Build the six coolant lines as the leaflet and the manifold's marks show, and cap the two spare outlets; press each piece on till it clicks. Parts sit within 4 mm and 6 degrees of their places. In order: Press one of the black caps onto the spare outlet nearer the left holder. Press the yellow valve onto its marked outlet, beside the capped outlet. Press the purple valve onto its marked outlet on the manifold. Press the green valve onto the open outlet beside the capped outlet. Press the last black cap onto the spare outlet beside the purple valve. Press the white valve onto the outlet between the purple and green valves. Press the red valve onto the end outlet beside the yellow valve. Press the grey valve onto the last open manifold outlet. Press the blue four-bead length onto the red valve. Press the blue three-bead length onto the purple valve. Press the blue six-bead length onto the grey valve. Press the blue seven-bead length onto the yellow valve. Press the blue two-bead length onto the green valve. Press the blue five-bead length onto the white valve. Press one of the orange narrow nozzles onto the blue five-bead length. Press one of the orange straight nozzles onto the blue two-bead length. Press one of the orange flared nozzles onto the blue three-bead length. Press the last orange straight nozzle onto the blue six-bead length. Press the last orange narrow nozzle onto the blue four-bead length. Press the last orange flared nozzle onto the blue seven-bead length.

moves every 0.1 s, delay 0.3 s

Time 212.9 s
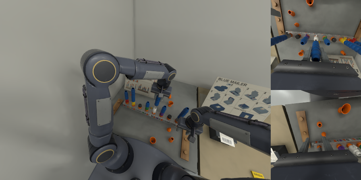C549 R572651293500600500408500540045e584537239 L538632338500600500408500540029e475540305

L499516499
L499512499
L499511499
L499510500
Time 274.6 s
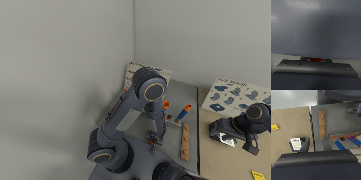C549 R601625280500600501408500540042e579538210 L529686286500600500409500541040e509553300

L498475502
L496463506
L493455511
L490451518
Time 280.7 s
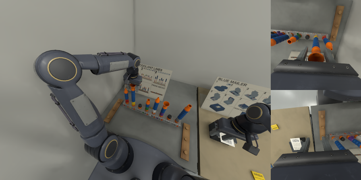C549 R602625280500600501408500540042e579538210 L495624357500600500408500540056e445539301

L492454497500500500514
L477462493
L460481489
L450501486
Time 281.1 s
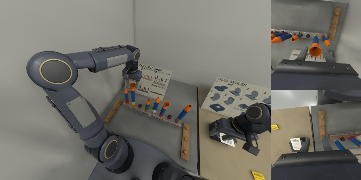C549 R602625280500600501408500540042e579538210 L493608356500600501408500540056e443538297

L450516486
L454527487
L457533488
L463539489
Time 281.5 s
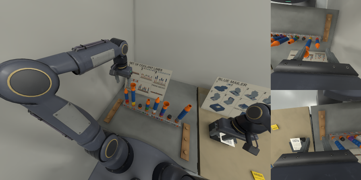C549 R602625280500600501408500540042e579538210 L475607351500600501409500540070e437537284

L468544491
L476548493
L481551494500499500500
L488548496
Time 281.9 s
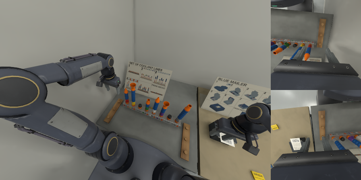C549 R602625280500600501408500540042e579538210 L459623347500600500409500540070e435536278

L492544497
L496535498
L499525498
L500513499
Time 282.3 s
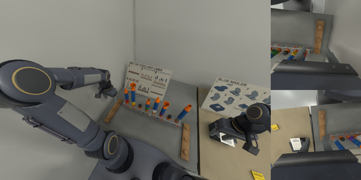C549 R602625280500600501408500540042e579538210 L453644346500600500408500540070e436537286

hold
hold
hold
hold
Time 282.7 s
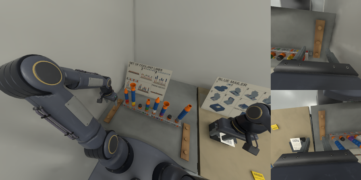C549 R602625280500600501408500540042e579538210 L453651345500600500408500540070e437538291

hold
L500499500
hold
hold
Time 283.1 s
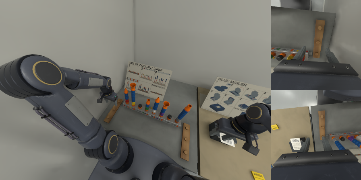C549 R602625280500600501408500540042e579538210 L453651345500600500408500540070e437538291

hold
hold
hold
hold
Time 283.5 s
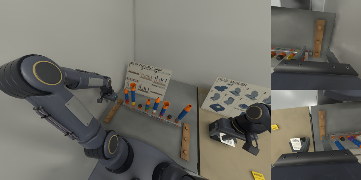C549 R602625280500600501408500540042e579538210 L453651346500600500408500540070e437538291

done
